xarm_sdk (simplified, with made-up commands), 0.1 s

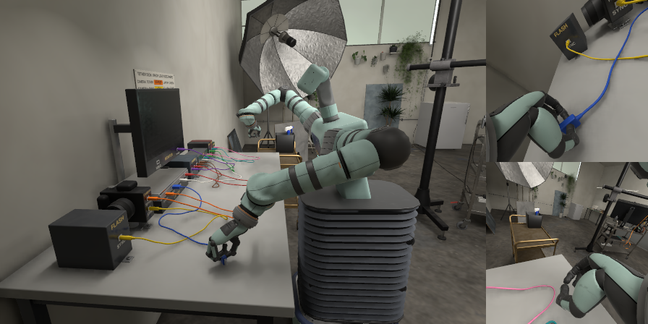R 444 -407 141, 29 -40 -87, -82 -58 0, 0, tips 14 32 90, 15 48 92, 5 36 62. L 462 549 11, 6 -6 -100, -84 -55 -2, 1, tips 15 -28 90, 16 -47 92, 6 -37 53. Base. Camera 346 1099 423, 10 -96 -27, -99 -10 -2
right.set_servo_cartesian([443.6, -407.4, 140.8, -179.9, -29.7, -54.8])
right.set_gripper_position(0)
right.move_thumb(14.3, 31.6, 90.1)
right.move_index(15.3, 47.7, 92.2)
right.move_middle(5.2, 36.3, 62.3)
left.set_servo_cartesian([462.2, 549.2, 11.4, -179.0, -4.8, -56.8])
left.set_gripper_position(11)
left.move_thumb(14.9, -28.3, 90.4)
left.move_index(15.7, -46.9, 92.3)
left.move_middle(5.7, -36.9, 53.2)
base.move(0.0, 0.0, 0.0)

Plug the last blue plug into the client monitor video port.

right.set_servo_cartesian([443.6, -407.4, 140.8, -179.8, -29.6, -54.9])
right.set_gripper_position(4)
right.move_thumb(15.0, 31.8, 90.8)
right.move_index(15.2, 47.4, 92.2)
right.move_middle(5.0, 36.4, 62.3)
left.set_servo_cartesian([464.5, 554.8, 9.6, -178.9, -4.6, -65.1])
left.set_gripper_position(0)
left.move_thumb(17.8, -50.0, 75.2)
left.move_index(20.7, -25.9, 74.4)
left.move_middle(5.7, -36.9, 53.9)
